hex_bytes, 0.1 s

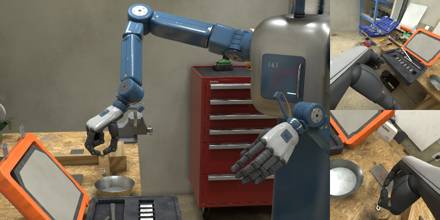R -249 592 1640, -6 100 -2, -89 -6 -46, 1, tips 24 50 155, 26 80 158, 9 64 89, -14 61 79, -31 59 72. L 253 515 1372, -72 66 22, 30 1 95, 136, tips 21 15 175, 30 -148 177, 6 -149 178, -18 -150 173, -40 -147 146. Camera 698, 0 24 97, 100 0 0

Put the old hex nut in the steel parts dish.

92280A81380280F7A9FFD8008008008008008008008008008008008008008008007FF7FF7FF800800800000800800800800800800800800800800800800800800800
